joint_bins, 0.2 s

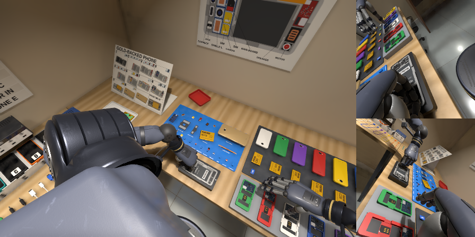R joints 26 25 -35 85 84 -76 -73, 460 -65 89, -4 26 -97, -13 96 26, 96, tips 15 -12 123, 21 106 124, 4 106 125, -13 107 122, -28 104 102. L joints -25 45 -8 117 59 -57 -50, 297 258 21, -1 9 -100, -42 91 8, 0, tips 17 -35 106, 19 -54 108, 6 -44 69, -10 -41 62, -22 -40 56. Torso joints 815. Base. Head 51 51. Camera 98 60 716, 39 49 -78, 78 -62 0

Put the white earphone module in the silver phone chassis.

128 128 128 128 128 128 128 255 128 128 128 128 128 128 128 128 128 128 128 128 128 128 128 128 128 128 128 128 128 128 0 129 130 128 128 127 129 128 128 128 128 128 128 128 128 128 128 128 128 128 128 128
